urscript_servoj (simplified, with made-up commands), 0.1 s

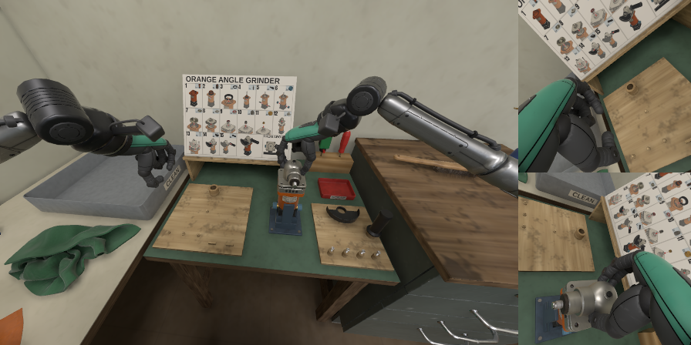R joints 81 48 -61 106 82 -72 5, 520 -91 235, -1 1 -100, 64 77 0, 39, tips 15 20 124, 23 74 125, 6 74 125, -10 43 56, -22 42 51. L joints 67 70 -44 129 64 -84 47, 470 225 243, 0 0 -100, -100 9 0, 15, tips 17 -26 106, 17 -69 107, 6 -44 74, -10 -40 66, -21 -39 59. Torso joints 228. Base. Head 0 31. Camera 153 0 519, 77 0 -64, 0 -100 0
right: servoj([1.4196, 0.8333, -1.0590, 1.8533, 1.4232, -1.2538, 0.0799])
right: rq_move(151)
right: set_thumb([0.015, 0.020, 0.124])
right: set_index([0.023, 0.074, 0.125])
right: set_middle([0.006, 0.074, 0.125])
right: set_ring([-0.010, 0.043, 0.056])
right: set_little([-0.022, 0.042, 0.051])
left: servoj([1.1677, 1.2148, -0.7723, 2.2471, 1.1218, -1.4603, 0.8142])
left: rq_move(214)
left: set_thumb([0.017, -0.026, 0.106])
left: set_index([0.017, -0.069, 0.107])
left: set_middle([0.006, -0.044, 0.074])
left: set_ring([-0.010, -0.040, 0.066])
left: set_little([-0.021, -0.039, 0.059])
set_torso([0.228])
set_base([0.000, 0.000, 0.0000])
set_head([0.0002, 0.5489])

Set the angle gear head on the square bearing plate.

right: servoj([1.4146, 0.8336, -1.0604, 1.8531, 1.4199, -1.2497, 0.0783])
right: rq_move(190)
right: set_thumb([0.018, 0.055, 0.112])
right: set_index([0.021, 0.055, 0.120])
right: set_middle([0.006, 0.056, 0.119])
right: set_little([-0.021, 0.042, 0.051])
left: servoj([1.1672, 1.2160, -0.7720, 2.2481, 1.1221, -1.4597, 0.8146])
left: rq_move(213)
left: set_thumb([0.017, -0.025, 0.106])
